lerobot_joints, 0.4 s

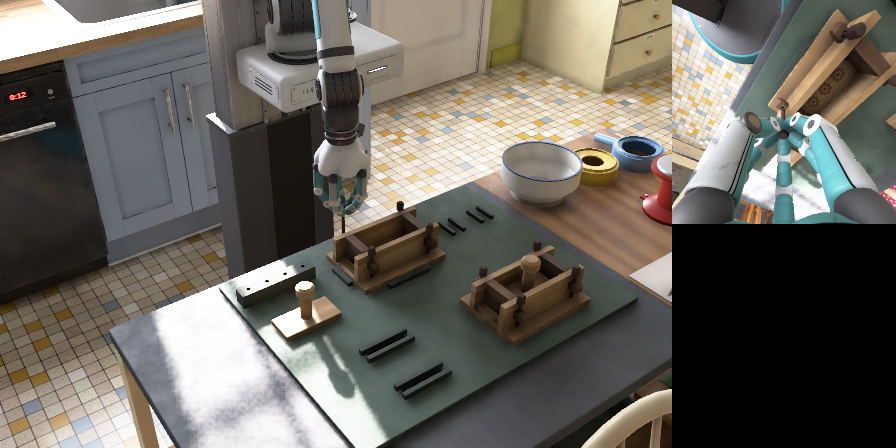R joints 21 19 135 1 26 -3, 400 -128 142, 0 1 -100, 94 -33 0, 9, tips 0 -13 146, 12 -4 147, 7 10 146, -7 10 146, -13 -5 146. Torso joints 755. Base. Camera 1406 -825 956, -68 46 -57, 57 82 -2
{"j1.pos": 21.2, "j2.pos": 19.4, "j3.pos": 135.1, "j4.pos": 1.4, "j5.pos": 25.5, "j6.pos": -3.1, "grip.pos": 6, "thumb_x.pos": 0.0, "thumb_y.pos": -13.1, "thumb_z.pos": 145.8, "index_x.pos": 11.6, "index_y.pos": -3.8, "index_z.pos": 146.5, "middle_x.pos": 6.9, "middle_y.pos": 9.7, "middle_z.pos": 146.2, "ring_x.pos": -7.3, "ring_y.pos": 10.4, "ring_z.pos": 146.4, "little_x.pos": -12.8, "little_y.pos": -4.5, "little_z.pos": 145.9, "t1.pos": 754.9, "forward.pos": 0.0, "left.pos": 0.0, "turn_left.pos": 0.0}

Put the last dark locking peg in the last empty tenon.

{"j1.pos": 21.3, "j2.pos": 23.2, "j3.pos": 134.6, "j4.pos": 2.4, "j5.pos": 22.5, "j6.pos": -4.3, "grip.pos": 0, "thumb_x.pos": 0.0, "thumb_y.pos": -3.2, "thumb_z.pos": 140.0, "index_x.pos": -2.9, "index_y.pos": 1.0, "index_z.pos": 137.6, "middle_x.pos": -1.5, "middle_y.pos": -1.9, "middle_z.pos": 137.8, "ring_x.pos": 1.2, "ring_y.pos": -1.9, "ring_z.pos": 137.6, "little_x.pos": 0.3, "little_y.pos": 0.3, "little_z.pos": 138.1, "t1.pos": 754.9, "forward.pos": 0.1, "left.pos": 0.0, "turn_left.pos": 0.0}
